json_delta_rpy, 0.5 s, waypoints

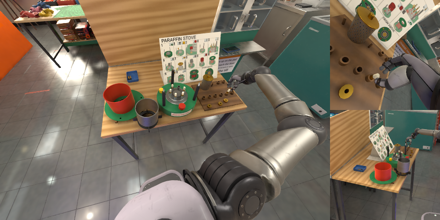R 439 -612 65, 0 0 -100, 94 -33 0, 21, tips 12 22 104, 20 55 106, 5 56 105, -8 34 55. Base. Head -22 55. Camera 117 -30 561, 53 -21 -82, -38 -93 0

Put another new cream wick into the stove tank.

{"arm": {"position": {"x": -0.5, "y": 0.2, "z": -18.8}, "grip": 0.00, "thumb": {"thumb_x": 0.1, "thumb_y": 7.4, "thumb_z": 0.0}, "index": {"index_x": 0.1, "index_y": -11.6, "index_z": 0.2}, "middle": {"middle_x": 0.0, "middle_y": -11.3, "middle_z": 0.1}, "ring": {"ring_x": 0.0, "ring_y": 0.0, "ring_z": 0.1}}, "base": {"forward": 0.0, "left": 0.1, "turn_left": 0.0}, "head": {"pan": 0.1, "tilt": 0.0}}
